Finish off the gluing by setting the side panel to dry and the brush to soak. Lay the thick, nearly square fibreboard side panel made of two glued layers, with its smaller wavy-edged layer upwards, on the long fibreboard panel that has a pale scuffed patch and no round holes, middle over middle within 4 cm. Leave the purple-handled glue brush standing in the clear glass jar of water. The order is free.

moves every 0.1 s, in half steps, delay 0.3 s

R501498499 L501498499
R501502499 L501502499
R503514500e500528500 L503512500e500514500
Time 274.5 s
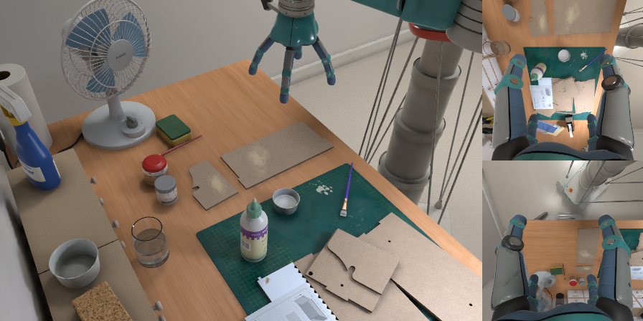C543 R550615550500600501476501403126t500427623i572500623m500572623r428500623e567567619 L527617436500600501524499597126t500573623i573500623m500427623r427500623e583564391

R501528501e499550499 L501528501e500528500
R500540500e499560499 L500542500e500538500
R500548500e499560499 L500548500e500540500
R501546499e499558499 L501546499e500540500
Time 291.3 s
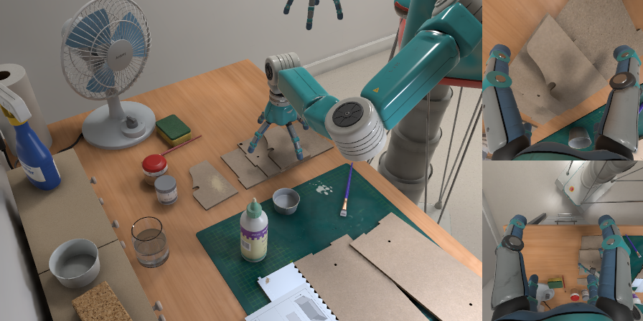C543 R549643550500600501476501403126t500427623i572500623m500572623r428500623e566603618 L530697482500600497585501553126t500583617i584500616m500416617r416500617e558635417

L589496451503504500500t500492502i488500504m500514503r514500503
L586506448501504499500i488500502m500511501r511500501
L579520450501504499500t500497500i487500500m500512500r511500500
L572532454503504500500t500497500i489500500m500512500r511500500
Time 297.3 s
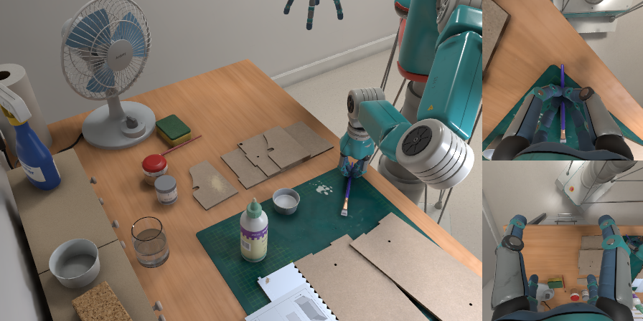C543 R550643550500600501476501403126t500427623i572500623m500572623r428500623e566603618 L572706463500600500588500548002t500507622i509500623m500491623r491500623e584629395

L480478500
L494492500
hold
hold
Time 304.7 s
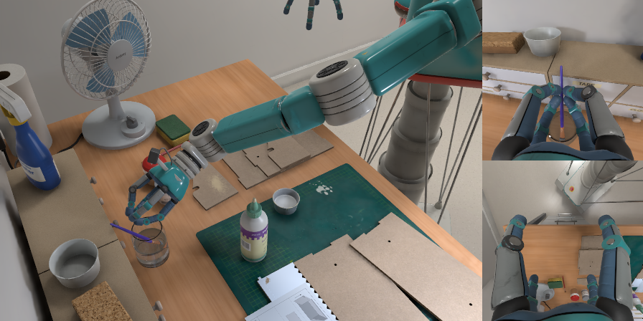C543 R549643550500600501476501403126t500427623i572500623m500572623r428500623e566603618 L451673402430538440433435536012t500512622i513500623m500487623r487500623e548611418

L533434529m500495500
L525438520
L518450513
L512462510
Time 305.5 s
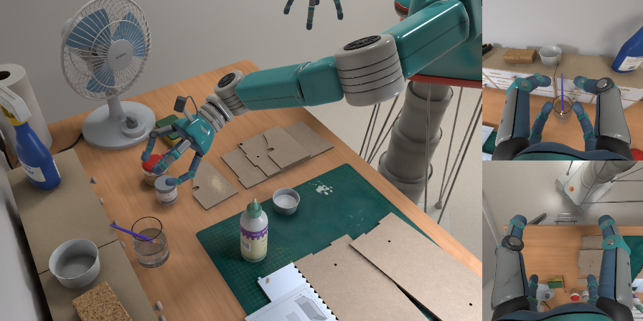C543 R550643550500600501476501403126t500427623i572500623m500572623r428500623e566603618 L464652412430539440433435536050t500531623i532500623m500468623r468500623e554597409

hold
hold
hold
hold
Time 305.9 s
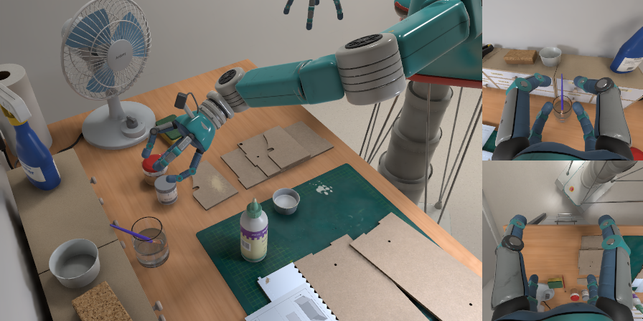C543 R550643550500600501476501403126t500427623i572500623m500572623r428500623e566603618 L464652412430539440433435536050t500531623i532500623m500468623r468500623e554597409

hold
hold
hold
hold
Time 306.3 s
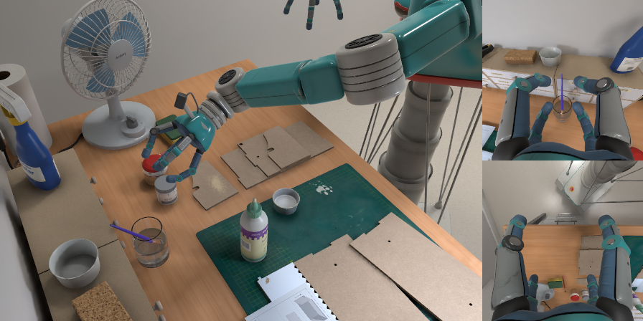C543 R549643550500600501476501403126t500427623i572500623m500572623r428500623e566603618 L464652412430539440433435536050t500531623i532500623m500468623r468500623e554597409

hold
hold
hold
hold
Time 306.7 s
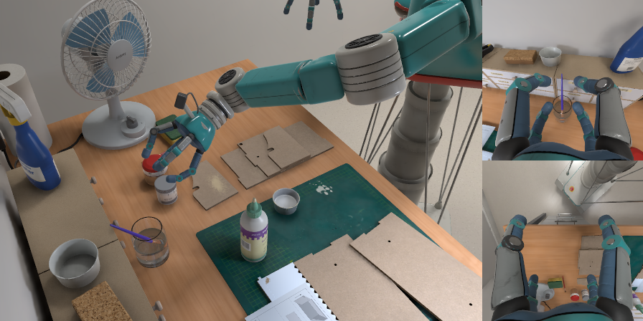C543 R549643550500600501476501403126t500427623i572500623m500572623r428500623e566603618 L464652412430539440433435536050t500531623i532500623m500468623r468500623e554597409

done
